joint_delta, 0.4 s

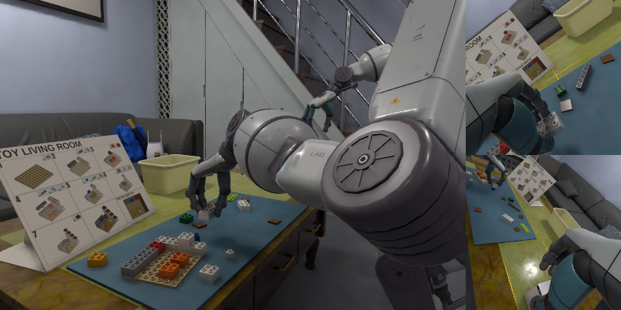R joints 80 97 -68 119 106 -34 -36, 543 -458 277, 0 0 -100, 70 71 0, 50, tips 22 23 153, 30 93 155, 6 93 154. L joints 36 43 -29 122 8 -71 50, 599 242 92, 3 1 -100, -100 -9 -3, 27, tips 22 -34 153, 34 -82 154, 10 -81 155. Torso joints 289. Camera 105 865 369, 55 -82 -16, -83 -56 1

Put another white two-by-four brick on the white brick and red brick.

R500500500500500500500499t500500500i500500500m500500500 L568658459446808721203485t501491498i500503499m500505498
